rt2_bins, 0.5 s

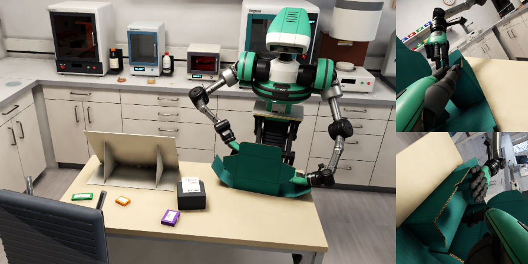R 488 -143 916, 46 1 -89, -2 100 0, 96, tips 15 -12 123, 24 105 125, 6 106 125, -10 40 66, -21 39 59. L 459 73 846, -11 -52 -85, 1 85 -52, 29, tips 52 -104 75, 27 -143 97, 4 -154 102, -18 -145 97, -40 -121 87. Base. Camera 1912 16 1818, -87 -22 -45, -26 96 3

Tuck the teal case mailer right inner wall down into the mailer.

0 127 121 137 128 128 128 47 128 139 129 128 117 129 128 117 128 128 128 128 128 128 128 127 128 127 128 128 128 171 129 128 128 128 128 128 128 128 128 128 128 128 127 126 126 128 128 128
